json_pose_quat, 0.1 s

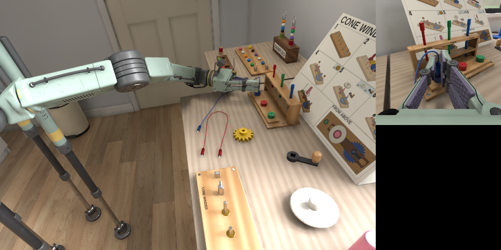R 694 618 842, 99 12 -5, 12 -99 -7, 8. Camera 927 -107 1286, -48 61 -63, 84 52 -13
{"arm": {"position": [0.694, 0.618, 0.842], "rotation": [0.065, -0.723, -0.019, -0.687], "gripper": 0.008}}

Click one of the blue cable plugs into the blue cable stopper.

{"arm": {"position": [0.693, 0.619, 0.831], "rotation": [0.055, -0.729, -0.032, -0.681], "gripper": 0.000}}
